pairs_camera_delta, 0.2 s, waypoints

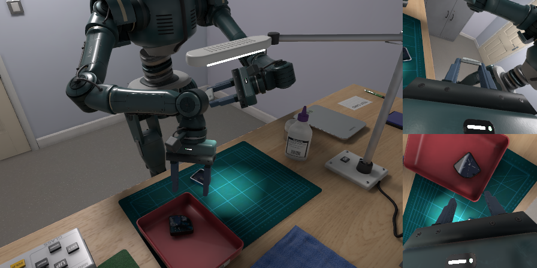R -27 132 681, -3 97 25, -98 -9 20, 65. L 33 -111 830, -94 26 22, -13 -86 50, 41. Camera 535, -3 -84 -54

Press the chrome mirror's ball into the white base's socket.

R: position x=+8 y=-16 z=+28 rotation rx=+1.0 ry=+7.9 rz=+5.0 | L: position x=+0 y=+0 z=+0 rotation rx=+0.0 ry=+0.0 rz=+0.1 grip=-8
